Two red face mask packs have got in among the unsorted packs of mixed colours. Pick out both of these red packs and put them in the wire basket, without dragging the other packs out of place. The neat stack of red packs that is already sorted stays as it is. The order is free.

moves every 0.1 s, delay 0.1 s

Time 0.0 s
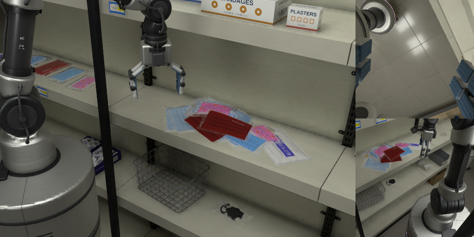C530 R482635527500600500598500518120e412540497

hold
R500502500
R500507500e500507500
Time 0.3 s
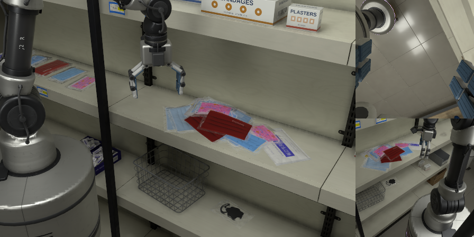C530 R482636527500600500598500518120e412540497

R500515500e500515500
R500521500e500521500
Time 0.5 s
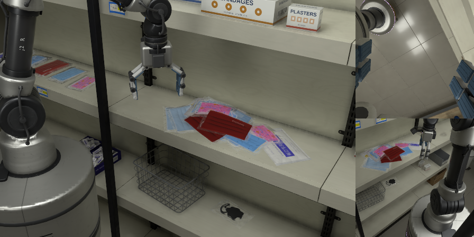C530 R482640527500600500598500518120e412543497

R500525500e501522501
R500526500e501522501
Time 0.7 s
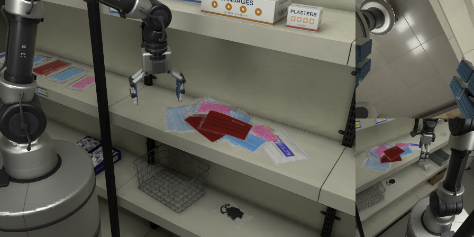C530 R482645527500600500598500518120e413548497

R500524500e500522500
R500522500e500522500
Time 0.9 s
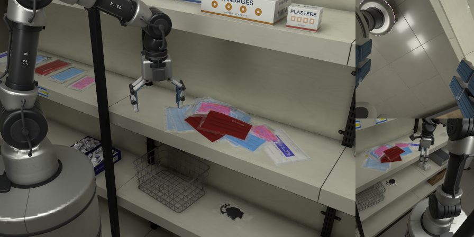C530 R482649527500600500598500518120e413552497

R500521500e500522500
R500521500e500521500
